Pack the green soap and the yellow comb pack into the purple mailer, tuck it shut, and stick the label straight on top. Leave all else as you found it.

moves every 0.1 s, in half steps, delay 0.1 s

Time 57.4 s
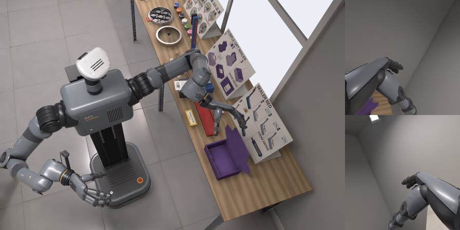C559 R452772328594531515526464411096t517487622i529606624m506607625r482607621e334818368 L572744381529546416404512473096t517513622i529394624m506393625r482393621e542768491

B526501549
R504500500 B530501557
B534502564
L501500503 B537502570
B539503574
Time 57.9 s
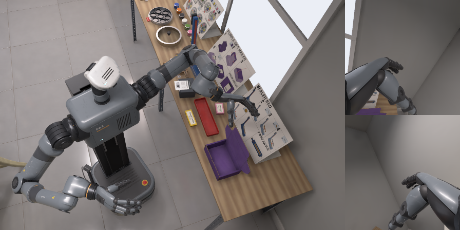C559 R481772321590531532542464417096t517487622i529606624m506607625r482607621e357818339 L589744396544547423411511456096t517513622i529394624m506393625r482393621e538769499

L504502500 B542503577
R504500502 B544504580
B545504582
B544504582
B544504579
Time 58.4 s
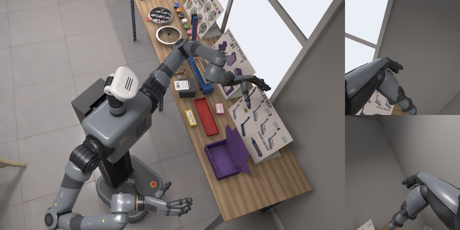C559 R531772324574531559567464435096t517487622i529606623m506607625r482607621e413818299 L609744429566547441430511430096t517513622i529394624m506393625r482393621e526769512

B543504576
B542504574
B540503569
B537503562
B533503557
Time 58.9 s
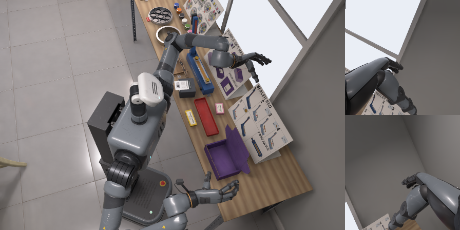C559 R573772340554531578583464457096t517487622i529606623m506607625r482607621e465818283 L618744463580547462452511413096t517513622i529394623m506393625r482393621e515769519

L496498500 B529502552
B525502542
R494498499 L496498500 B521502534
B516501527
L499498497 B510501517
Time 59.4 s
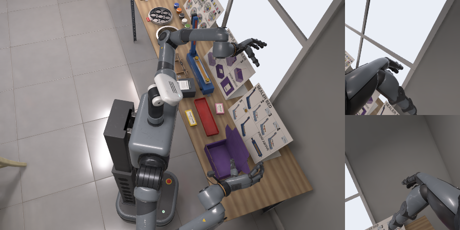C559 R594772355540531586589464471096t517487622i529606623m506607625r482607621e493818280 L618744484585547476468511406096t517513622i529394623m506393625r482393621e509769521

L497498496 B505501509
R495498497 L495498497
hold
hold
hold
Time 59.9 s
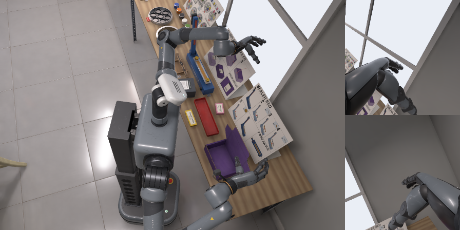C559 R598772357538531587589464474096t517487622i529606624m506607625r482607621e499818280 L618744487586547479471511405096t517513622i529394623m506393625r482393621e508768521

hold
hold
hold
hold
B500500500
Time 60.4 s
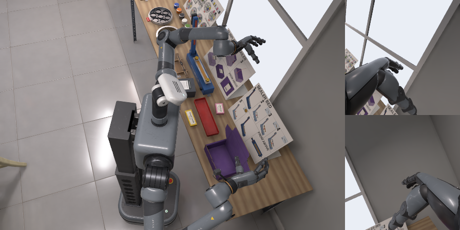C559 R598772358538531587590464474096t517487622i529606623m506607625r482607621e500818280 L618744487586547479471511405096t517513622i529394623m506393625r482393621e508768521

L502502501497500501500
L505508503493500501500
L507514504486498501500
L510522507478496502500
L513530509473496504500e506514501
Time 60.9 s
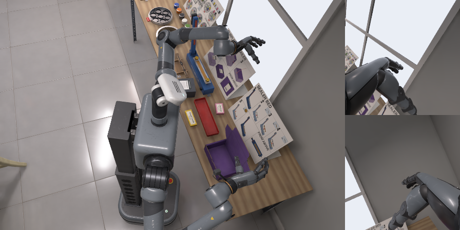C559 R598772358538531587590464474096t517487622i529606624m506607625r482607621e500818280 L619746488586546476472503404096t517513622i529394623m506393625r482393621e508769521

L518538509466496505500e511520501
L522546509459494505500e511524501
L524554510453492507500e509522500
L525562509447490510500e512522499
L527568505442486512500e516524500
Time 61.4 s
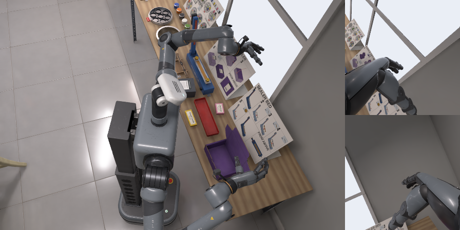C559 R598772358538531587590464474096t517487622i529606623m506607625r482607621e499818280 L625759490585539465478465409096t517513622i529394623m506393625r482393621e511775521

L529574502438484515500e518532500
L529582497435482515500e520532497
L531590494432478518500e520532497
L529596488429474523500e528532494
L526600480429472528500e532538492
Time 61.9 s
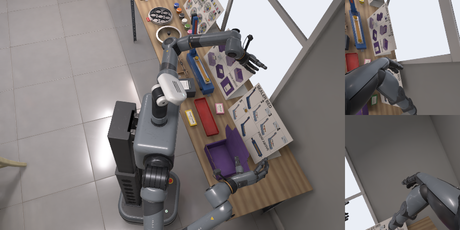C559 R598772358538531587590464474096t517487622i529606623m506607625r482607621e500819280 L633781489587528459501416446096t517513622i529394623m506393625r482393621e517784520

L527604471429470532500
L524610463430466538500
L519610456433464541500e539532487
L516610449435462545500e540532485
L509610444440462549500e542526484
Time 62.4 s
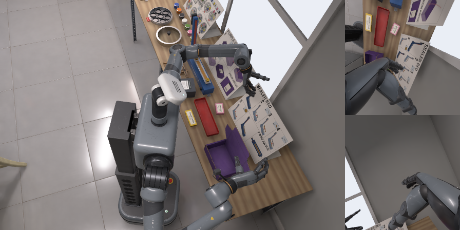C559 R598772358538531587590464474096t517487622i529606624m506607625r482607621e499818280 L640811480589534469540410516096t517513622i529394623m506393625r482393621e528793517

L505608439445462552500e543524482
L501604435452460556500e545522479
L494598434457460559500e546520477
L489594435462462559500e546516477
L486588436468462560500e544514476
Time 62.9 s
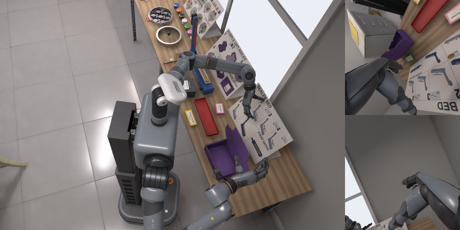C559 R598772358538531587590464474096t517487622i529606623m506607625r482607621e499818280 L640841462573565477559459570096t517513622i529394623m506393625r482393621e540799511

L484582441475462559500e545510474
L483574448482462559500e543506475
L481568454486464556500e543504475
L483560459491466552500e538504475
L484554466497468548500e535500476
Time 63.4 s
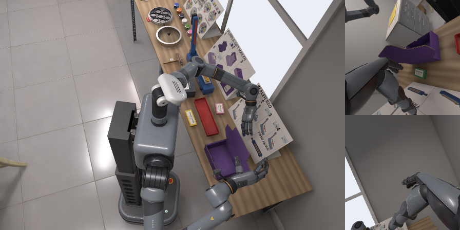C559 R598772358538531587590464474096t517487622i529606624m506607625r482607621e500818280 L635864448535592482538503592096t517513622i529394623m506393625r482393621e552801504

L485548474501468546500e535496478
L490540481501470541500e529494479
L491534486504472536500e528494481
L494528490506474531500e523494483
L497524494507478526500e520494484
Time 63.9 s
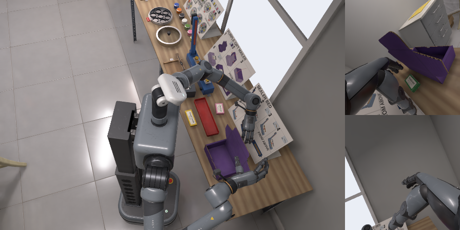C559 R598772358538531587590464474096t517487622i529606623m506607625r482607621e499818280 L630876442500599488506512599096t517513622i529394623m506393625r482393621e560799498

L498520499507480522500e518494487
L500516500504482518500e515494490
L500512500504486514500e514492491
L500508500503490511500
L500504500503494506500
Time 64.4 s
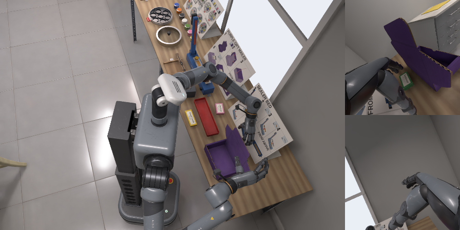C559 R598772358538531587590464474096t517487622i529606623m506607625r482607621e500818280 L630880442484598492488506599096t517513622i529394623m506393625r482393621e565798495

L500502500
L500500500500498500500
hold
L500498500500500500500
hold
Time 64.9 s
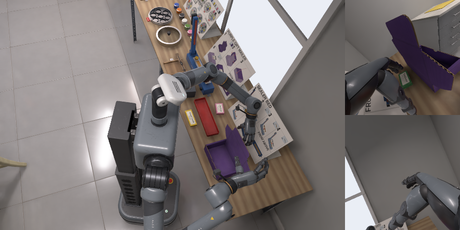C559 R598772358538531587590464474096t517487622i529606623m506607625r482607621e500818280 L629881442482598492485505599096t517513622i529394623m506393625r482393621e565798495

L503508486
L512528452500502500500
L518546424500504500500
L518554415500504500500
L515554424501504498500
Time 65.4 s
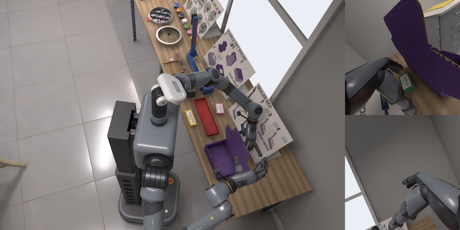C559 R598772358538531587590464474096t517487622i529606624m506607625r482607621e500818280 L632888430481598492487505599096t517513622i529394623m506393625r482393621e570805483

L511548449
L505542473
L501540485
L501542489
L503542490
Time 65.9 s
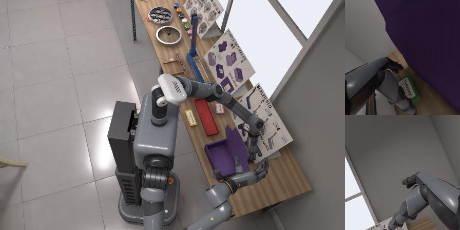C559 R598772358538531587590464474096t517487622i529606623m506607625r482607621e499818280 L634900419481598493489505599096t517513622i529394623m506393625r482393621e572812470

L502534492
L500518496
hold
hold
hold
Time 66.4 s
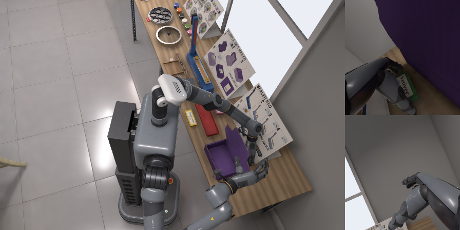C559 R598772357538531587590464474096t517487622i529606623m506607625r482607621e500818280 L634907418482598493488505599096t517513622i529394623m506393625r482393621e572817460

L500502500t500496501i500504501m500504500r500505500
L498504499t500491502i499509501m500510500r501510500
L498504499t500490501i499511501m500512500r501512500
L499504502t500488501i499512500m500512500r501512500
L498504504t500501500i499512500m500512500r501512500
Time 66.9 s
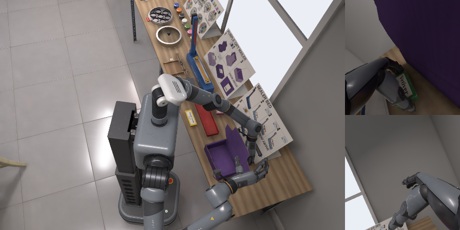C559 R598772357538531587590464474096t517487622i529606623m506607625r482607621e500818280 L634908418482598493488505599083t517504624i528405625m506404625r483404621e572817459

Lt500499500i500500501m500499500r500505500
L499502502t500489501i500502501m500499500r500501500
Lt500477502i500504501m500499500r500501500
Lt500475501i499511500m500505500r500503500
Lt500478501i499512500r500505500
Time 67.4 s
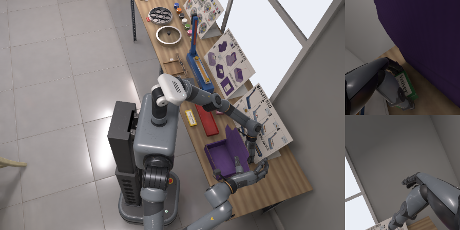C559 R598772358538531587590464474096t517487622i529606623m506607625r482607621e500818280 L634908419482598493488505599078t517501624i528407625m506407625r483408621e571817459

Lm500506500
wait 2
L500478504
L497454514
L490446536
L481452558499498502500
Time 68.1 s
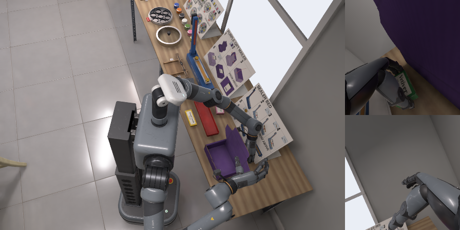C559 R598772357538531587590464474096t517487622i529606623m506607625r482607621e499818280 L634902420482598493489505599077t517501624i528408625m506408625r483408621e571812472

L471466580499496502500
L466478593
L467482600499496502500
L465482599499496502500
L463482600499496502500
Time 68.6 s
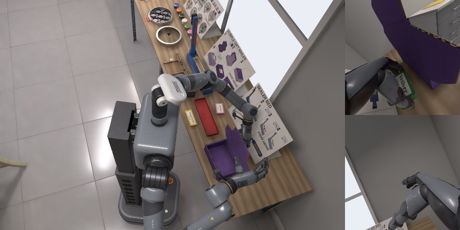C559 R598772358538531587590464474096t517487622i529606623m506607625r482607621e500818280 L626894444482598493485505599077t517501624i528408625m506408625r483408621e561804494

L457480597500496500500
L448478593500488500500
L441476586499482502500
L430472576499478502500
L421472560500476500500
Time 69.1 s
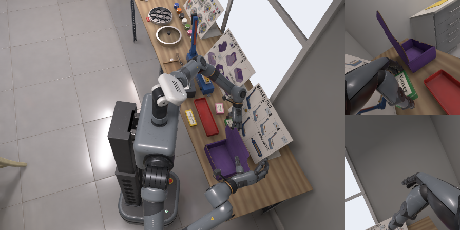C559 R598772358538531587590464474096t517487622i529606623m506607625r482607621e500818280 L612888470483598490474505597077t517501624i528408625m506408625r483408621e544793511

L408474528500472500500
L402476493499470502500t502479501i499512501
L401478470499472502500
L405480454500472500500
L424484435500472500500
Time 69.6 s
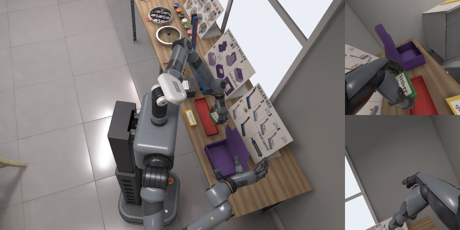C559 R598772358538531587590464474096t517487622i529606623m506607625r482607621e500818280 L586881471486598486450505586077t518501624i528408625m506408625r483408621e524772520

L447488417499476502500
L482492406499480502500
L513496398500486500500
L529500395498488499500
L535500396498488499500
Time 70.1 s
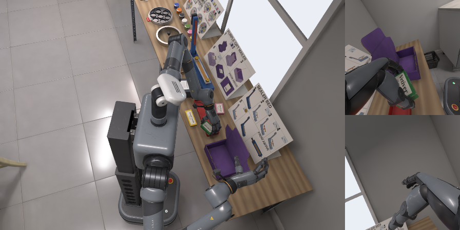C559 R598772358538531587590464474096t517487622i529606623m506607625r482607621e500818280 L578880450489598484434504575077t518501624i528408625m506408625r483409621e524773520

L538500398e579532479
L543500398500498500500
L544504404
L548510410
L541530427501500498500
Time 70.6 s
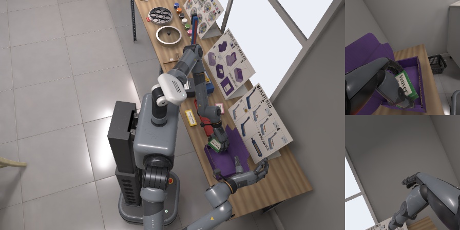C559 R598772358538531587590464474096t517487622i529606623m506607625r482607621e499818280 L589881422489598483430505571077t518501624i528408625m506408625r483409621e546784513

L529552445t500479500r500505501
L513566471
L505572491
L500574500
L497570501
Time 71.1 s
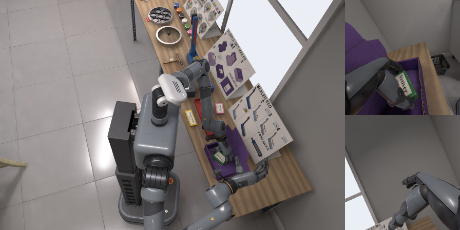C559 R598772357538531587590464474096t517487622i529606623m506607625r482607621e499818280 L596895409489598483430504571077t517501624i528408625m506408625r483409621e554800502

L499544502
hold
L500498500
hold
hold
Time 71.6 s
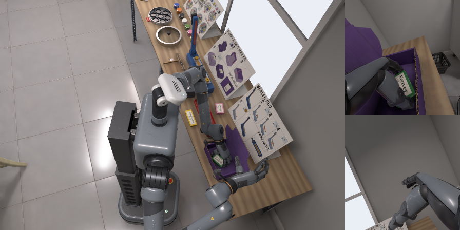C559 R598772358538531587590464474096t517487622i529606624m506607625r482607621e499818280 L596905409490598483430505571077t517501624i528408625m506408625r483409621e551808500

hold
L502502501
L504504502
L505506503
L505508503
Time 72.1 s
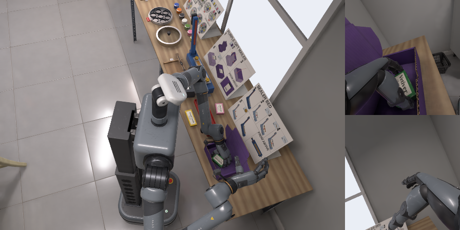C559 R598772358538531587590464474096t517487622i529606623m506607625r482607621e499818280 L597906410490598483430505571077t517501624i528408625m506408625r483409621e551809500

L504508502
L502508501
L500510500
L500498500
hold
